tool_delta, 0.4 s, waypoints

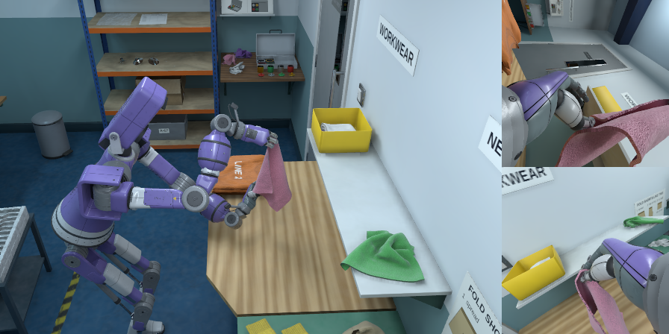R 93 860 1478, 60 56 57, 74 -12 -66, 0, tips 12 44 125, 22 52 126, 4 54 128, -13 47 121. L 79 1119 1536, 76 -63 -13, -7 11 -99, 35, tips 15 -22 124, 21 -72 125, 4 -72 125, -13 -73 122. Base. Camera 2141, 0 56 83, 100 -1 0

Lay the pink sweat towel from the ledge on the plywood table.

R500500500500500500500t509545474i497475486m502481489r500500500 L496507512490501492500t500500500i500500500m500501500r500501500 B500500500
